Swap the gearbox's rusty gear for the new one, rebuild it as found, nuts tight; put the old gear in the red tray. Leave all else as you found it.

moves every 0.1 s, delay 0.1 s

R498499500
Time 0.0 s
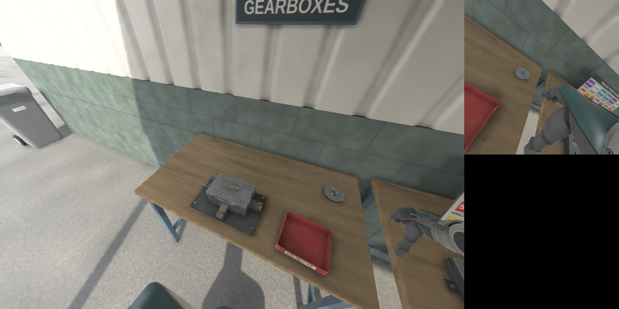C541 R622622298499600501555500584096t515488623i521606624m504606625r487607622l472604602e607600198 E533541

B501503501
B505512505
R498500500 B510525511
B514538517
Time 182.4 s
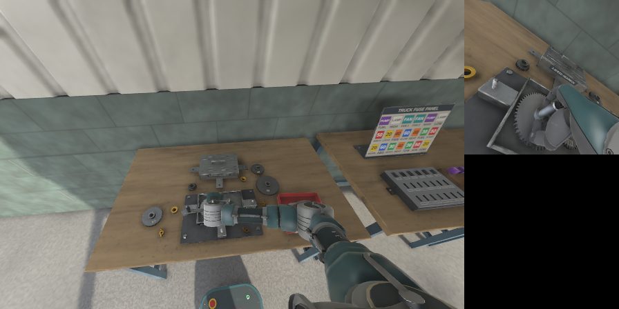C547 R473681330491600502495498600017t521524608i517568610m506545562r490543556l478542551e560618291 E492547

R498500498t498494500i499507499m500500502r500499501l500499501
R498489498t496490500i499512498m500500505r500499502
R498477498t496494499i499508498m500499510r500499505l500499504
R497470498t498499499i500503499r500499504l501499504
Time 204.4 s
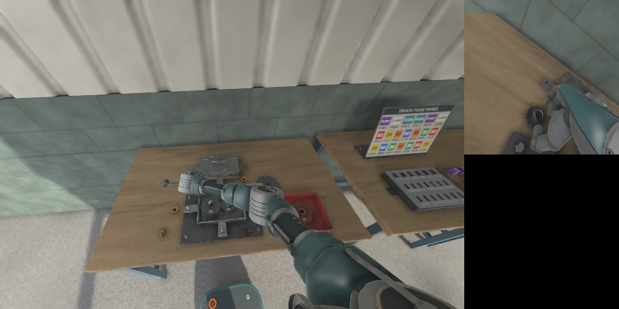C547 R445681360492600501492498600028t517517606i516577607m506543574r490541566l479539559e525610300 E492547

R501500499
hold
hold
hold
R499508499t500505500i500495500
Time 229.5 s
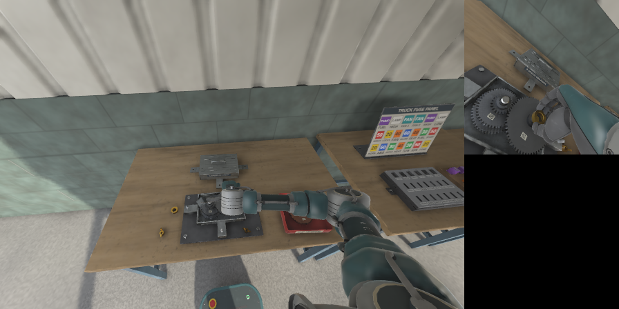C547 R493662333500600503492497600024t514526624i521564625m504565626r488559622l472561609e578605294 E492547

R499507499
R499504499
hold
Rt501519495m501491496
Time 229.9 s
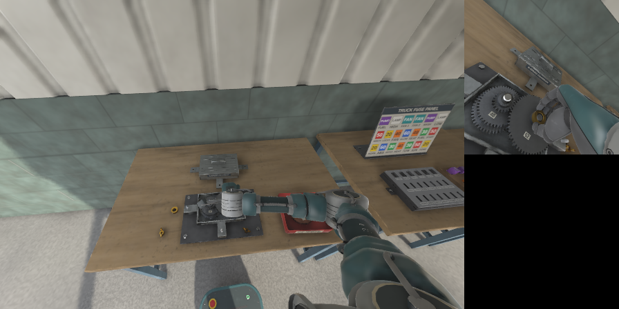C547 R493665333500600504492496600024t514526624i521564625m504565626r488559622l472561609e578606294 E492547

hold
Rt500515496i500491497m501493497
R499501499t500505499i500497499m500498499
Rt500500499i500501500m500501500r500501500l500501500
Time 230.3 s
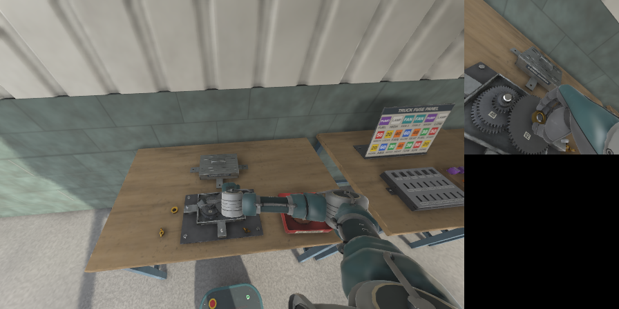C547 R493665333500600504492496600024t514525624i521564625m504564625r488559622l472561609e578606294 E492547

Rt500499499i500502500m500502500r500502500l500502500
Rt500499500i500502500m500502500r500503500l500503500
Rt500498500i500503500m500503500r500503500l500503500
Rt500495500i500506500m500506500r500507500l500507500
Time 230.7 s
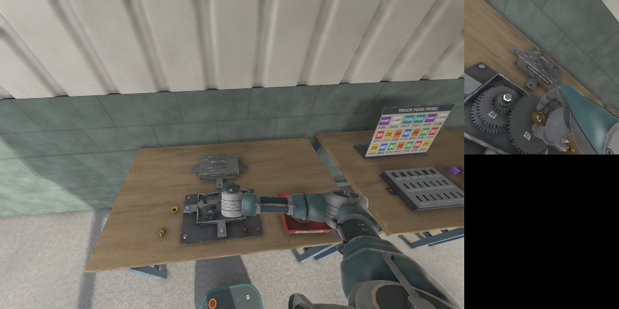C547 R493665333500600504492497600029t514523624i521566625m504567625r488561622l472563609e578606294 E492547

R499497499t501491500i500511500m500511500r500513500l500516500
R497493499t501493500i500510500l499515500
R485485498t501497500r500512500l501511500e490497509
R470481497r500507500e476500514
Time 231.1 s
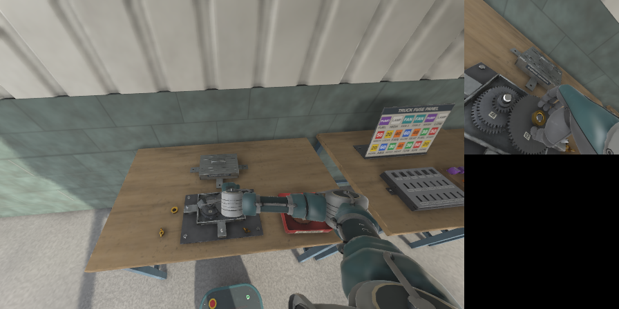C547 R492663332500600503492497600047t515515624i521577625m504577625r488573622l471579610e576605295 E492547

R457488496e463507514
R449499495e454512511
R446505495e450512508
R446508495e449511504
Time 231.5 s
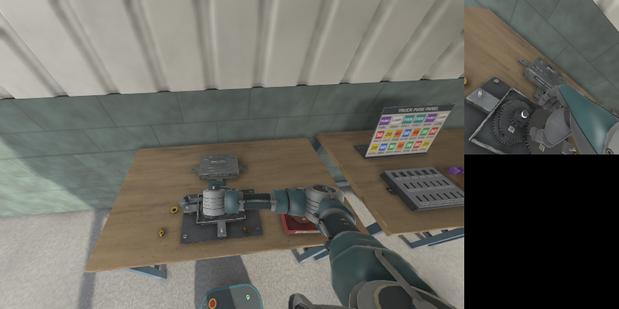C547 R474660331500600503492497600048t515515624i521578625m504578625r488579622l473581610e557609300 E492547

R447511495e449509501
R448513495e449508498
R448515495e450506494
R449518495e450504491
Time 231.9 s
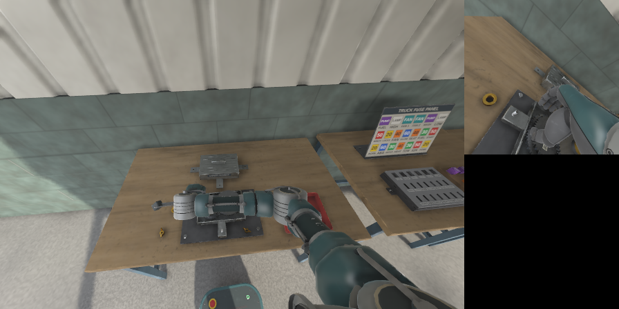C547 R451665329501600503492497600048t515515624i521578625m504578625r488579622l473581610e535613299 E492547

R451521495e450503488
R455523495e453502485
R466524496
R480522497
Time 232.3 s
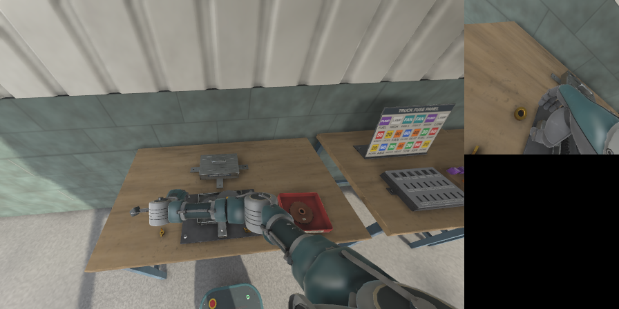C547 R431674328501600503492497600048t515515624i521578625m504578625r488579622l473581610e515614293 E492547

R492514498
hold
hold
hold
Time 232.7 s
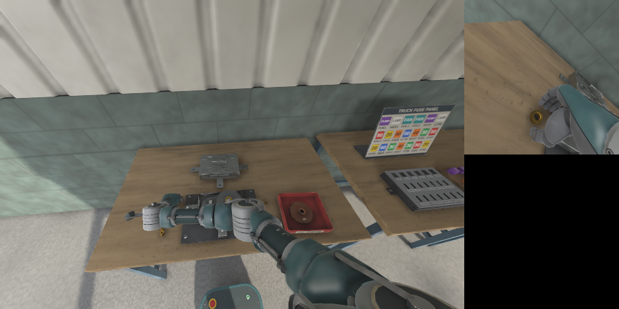C547 R428679327501600504492496600048t515515624i521578625m504578625r488579622l473581610e512614291 E492547

hold
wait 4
R501500500
hold
hold
